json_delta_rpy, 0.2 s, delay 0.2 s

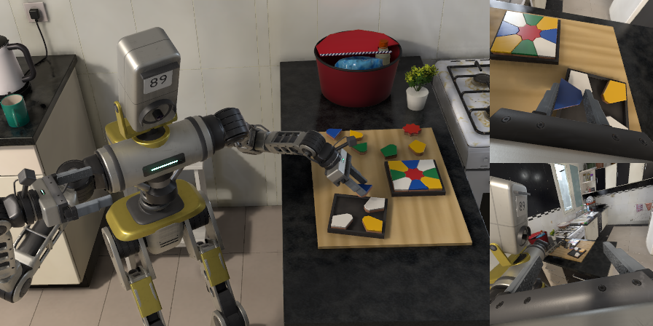R 334 -217 1315, -4 99 -9, 100 5 3, 110. L 238 553 899, 46 54 -70, 77 -64 0, 44. Base. Camera 1400 -375 2131, -72 34 -61, 47 88 -7

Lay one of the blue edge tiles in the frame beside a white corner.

{"left": {"position": {"x": 0.5, "y": -0.9, "z": -0.4}, "grip": 0.30}}
